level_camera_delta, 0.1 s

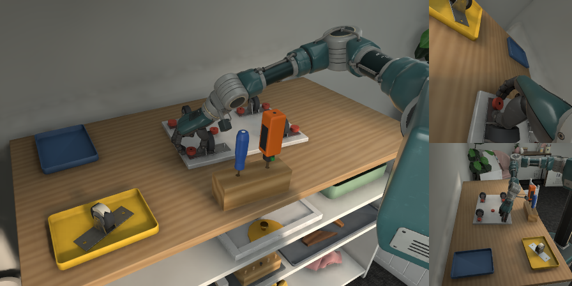R -54 520 783, -1 98 21, -100 0 -3, 33, tips 14 23 124, 24 71 125, 6 70 125, -10 40 66, -21 39 59. Base. Camera 557, 1 54 84, 100 -3 0

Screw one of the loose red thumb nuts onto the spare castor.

R501501500500512500501t500500500i500500500m500500500r500500500l500500500 B500500500
